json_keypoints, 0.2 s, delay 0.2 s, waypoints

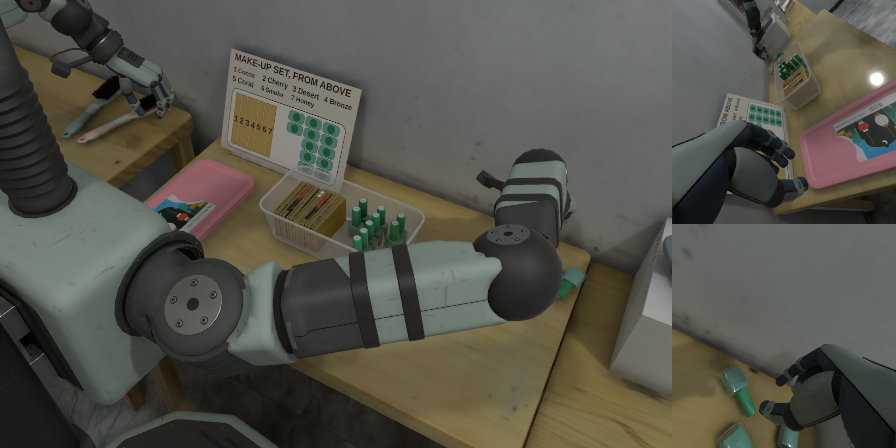R 616 -392 84, 9 11 -99, 96 -26 6, 12, tips 13 22 105, 12 57 105, 5 36 62, -8 34 55. L 399 281 174, 1 0 -100, -47 88 -1, 23, tips 12 -22 104, 18 -57 105, 4 -57 106, -11 -57 102. Base. Camera -146 -520 795, 57 41 -71, 57 -82 -1
{"right": {"points": [606.3, -405.3, 202.4, 600.9, -388.3, 82.7, 632.1, -396.6, 84.5], "thumb": [12.9, 21.7, 104.5], "index": [12.5, 56.9, 105.3], "middle": [5.2, 36.4, 62.0], "ring": [-8.3, 34.1, 55.3]}, "left": {"points": [397.6, 281.4, 294.4, 388.7, 299.8, 174.2, 408.7, 262.2, 174.5], "thumb": [12.2, -21.7, 104.2], "index": [17.7, -56.7, 105.1], "middle": [3.7, -57.0, 105.7], "ring": [-10.7, -56.8, 102.3]}, "base": [0.0, 0.0, 0.000]}

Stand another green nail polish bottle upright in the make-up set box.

{"right": {"points": [609.8, -412.9, 168.6, 608.0, -388.5, 50.1, 634.4, -406.9, 50.2], "thumb": [13.1, 22.2, 104.5], "index": [13.3, 56.5, 105.2], "middle": [5.7, 36.2, 62.1], "ring": [-8.3, 34.1, 55.4]}, "left": {"points": [397.5, 281.2, 294.6, 388.3, 300.3, 174.6, 408.6, 262.2, 174.7], "thumb": [12.5, -21.0, 104.2], "index": [17.7, -56.7, 105.2], "middle": [4.7, -57.5, 105.8], "ring": [-10.7, -56.3, 102.3]}}
